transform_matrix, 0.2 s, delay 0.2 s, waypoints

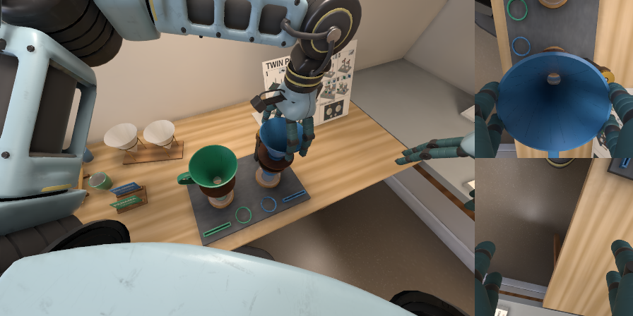R 363 -379 1021, 0 0 -100, 63 78 0, 112, tips 19 -66 131, 19 66 132, -19 66 132, -19 -66 131. L 401 -42 1036, 0 0 -100, 84 54 0, 104, tips 19 60 132, 19 -61 132, -19 -61 132, -19 60 132. Base. Head 12 57. Camera 121 12 1341, 53 11 -84, 20 -98 0
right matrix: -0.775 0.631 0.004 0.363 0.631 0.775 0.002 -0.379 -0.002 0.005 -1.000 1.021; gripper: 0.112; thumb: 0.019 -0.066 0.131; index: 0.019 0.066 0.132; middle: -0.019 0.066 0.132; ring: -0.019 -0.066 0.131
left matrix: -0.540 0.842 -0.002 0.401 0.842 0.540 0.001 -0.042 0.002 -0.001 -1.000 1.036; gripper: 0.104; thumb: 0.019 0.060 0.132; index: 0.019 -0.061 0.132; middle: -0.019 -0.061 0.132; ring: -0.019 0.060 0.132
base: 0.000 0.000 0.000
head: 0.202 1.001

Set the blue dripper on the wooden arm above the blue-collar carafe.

right matrix: -0.770 0.638 -0.004 0.363 0.638 0.770 -0.005 -0.379 0.000 -0.007 -1.000 1.021; gripper: 0.111; index: 0.019 0.065 0.132; middle: -0.019 0.065 0.132
left matrix: -0.549 0.836 -0.001 0.401 0.836 0.549 -0.001 -0.042 -0.001 -0.002 -1.000 1.026; gripper: 0.089; thumb: 0.017 0.044 0.135; index: 0.019 -0.035 0.136; middle: -0.019 -0.035 0.136; ring: -0.018 0.033 0.136
